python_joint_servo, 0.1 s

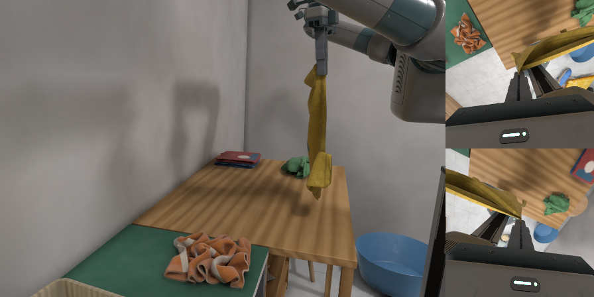R joints 110 41 -75 135 -53 98 -96, 350 -166 1241, -11 0 -99, 25 -97 -3, 3. L joints 112 33 -77 132 -54 94 -92, 350 113 1241, -11 0 -99, -26 -97 3, 3. Torso joints 794. Base. Camera 334 1135 1254, 28 -93 -24, -96 -29 1
right.servo_j([1.917, 0.718, -1.306, 2.353, -0.931, 1.703, -1.675])
right.gripper.move(0.003)
left.servo_j([1.948, 0.576, -1.352, 2.307, -0.948, 1.634, -1.607])
left.gripper.move(0.003)
torso.move(0.794)
base.move(0.000, 0.000, 0.000)

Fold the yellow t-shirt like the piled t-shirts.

right.servo_j([1.868, 0.723, -1.329, 2.381, -0.992, 1.685, -1.672])
right.gripper.move(0.000)
left.servo_j([1.905, 0.576, -1.379, 2.333, -1.007, 1.615, -1.600])
left.gripper.move(0.000)
